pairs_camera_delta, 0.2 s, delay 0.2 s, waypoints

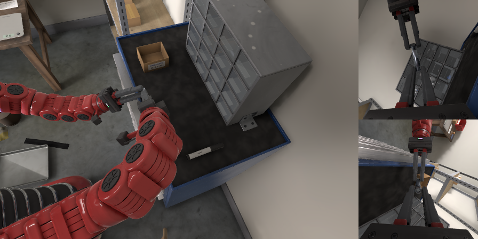R -95 -63 620, -24 -45 86, -35 -79 -51, 18. L -124 -91 685, 92 -21 -34, 39 68 62, 12. Camera 699, 8 -43 -90

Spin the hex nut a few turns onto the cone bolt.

R: position x=+0 y=+0 z=+0 rotation rx=-8.9 ry=-16.8 rz=+31.8 grip=-6 | L: position x=+1 y=+0 z=+0 rotation rx=-0.3 ry=-0.1 rz=-0.3 grip=-12
